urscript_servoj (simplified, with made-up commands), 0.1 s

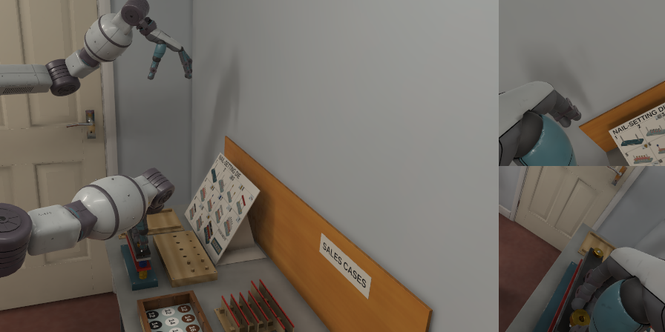R joints 50 62 -49 104 98 -67 -58, 571 -287 152, 0 -1 -100, 9 100 -1, 20, tips 22 38 153, 33 78 154, 9 78 154. L joints 93 29 -47 90 50 -103 41, 800 131 587, 0 0 -100, -100 0 0, 119, tips 22 14 152, 30 -130 154, 6 -130 154. Torso joints 547. Base. Camera 236 -1608 888, 44 83 -34, 89 -45 5
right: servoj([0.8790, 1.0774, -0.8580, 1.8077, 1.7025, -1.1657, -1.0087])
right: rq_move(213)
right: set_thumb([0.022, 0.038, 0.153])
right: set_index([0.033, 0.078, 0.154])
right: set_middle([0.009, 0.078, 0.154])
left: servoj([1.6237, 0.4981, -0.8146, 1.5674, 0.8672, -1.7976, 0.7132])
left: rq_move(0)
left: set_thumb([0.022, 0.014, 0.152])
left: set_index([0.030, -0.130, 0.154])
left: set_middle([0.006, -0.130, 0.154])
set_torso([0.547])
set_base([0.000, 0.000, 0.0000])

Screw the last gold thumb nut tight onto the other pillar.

right: servoj([0.8725, 1.0738, -0.8598, 1.8019, 1.6990, -1.1598, -1.0153])
right: rq_move(245)
right: set_thumb([0.024, 0.060, 0.146])
right: set_index([0.032, 0.066, 0.150])
right: set_middle([0.008, 0.068, 0.150])
set_base([0.000, 0.000, -0.0004])
